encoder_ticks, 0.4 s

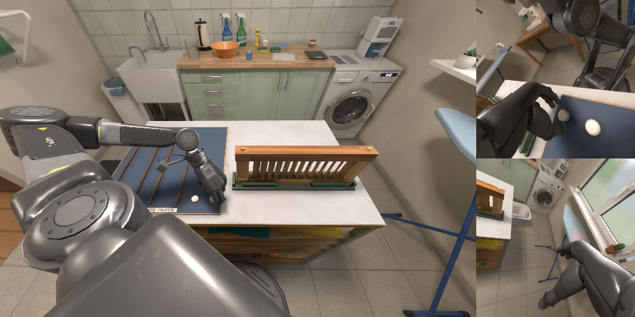R joints 3 81 46 119 89 -103 23, 315 -439 1193, 0 0 -100, 100 0 0, 96, tips 15 -12 123, 21 106 124, 4 106 125, -13 107 122, -28 104 102. L joints 87 90 -110 127 114 -57 -79, 230 287 893, 0 0 -100, 17 99 0, 38, tips 15 -20 124, 24 -73 125, 6 -73 125, -10 -40 66, -22 -39 60. Torso joints 323. Base. Head 36 48. Camera 63 46 1412, 53 39 -75, 59 -81 -1
2087,2965,2575,3401,3056,871,2306,96,15,-12,123,21,106,124,4,106,125,-13,107,122,-28,104,102,3034,3077,792,3489,3340,1400,1153,38,15,-20,124,24,-73,125,6,-73,125,-10,-40,66,-22,-39,60,323,0,0,2048,2457,2593

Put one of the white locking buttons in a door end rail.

2087,2965,2575,3401,3056,871,2306,96,15,-12,123,21,106,124,4,106,125,-13,107,122,-28,104,102,3007,3062,775,3473,3330,1435,1132,38,15,-20,124,24,-73,125,6,-73,125,-10,-40,66,-21,-39,60,323,0,0,2048,2458,2593
